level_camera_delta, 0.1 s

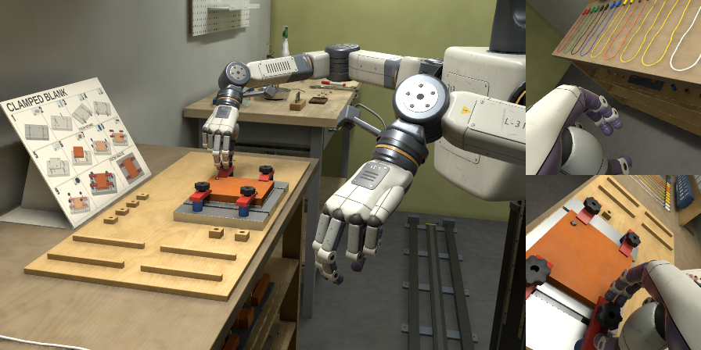R -81 405 1462, -1 100 -3, -24 -3 -97, 39, tips 15 20 124, 24 74 125, 6 74 126, -10 40 66, -22 39 60. L 112 328 704, -4 100 -1, 73 4 68, 32, tips 15 -23 124, 23 -70 126, 6 -70 125, -10 -40 66, -22 -39 59. Base. Camera 494, 1 29 96, 100 -3 0

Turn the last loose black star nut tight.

R499500498499440500501t500500500i500500500m500500500r500500500l500500500 L499500500500500500499t500500500m500500500r500500500l500500499
